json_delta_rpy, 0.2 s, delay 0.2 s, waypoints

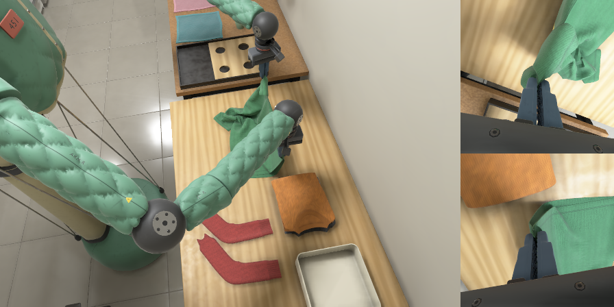R 826 -205 142, -1 0 -100, -100 0 1, 3. L 825 113 230, -1 0 -100, -98 -21 1, 4. Base. Camera 607 -798 1073, 3 56 -83, 99 -15 -6

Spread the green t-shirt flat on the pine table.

{"right": {"position": {"x": 34.4, "y": -1.7, "z": -29.8}, "rotation": {"roll": -0.2, "pitch": -0.9, "yaw": -0.3}}, "left": {"position": {"x": 35.1, "y": -2.9, "z": -29.0}, "rotation": {"roll": 0.3, "pitch": -0.3, "yaw": 0.8}}, "base": {"forward": 0.0, "left": 0.1, "turn_left": 0.0}}
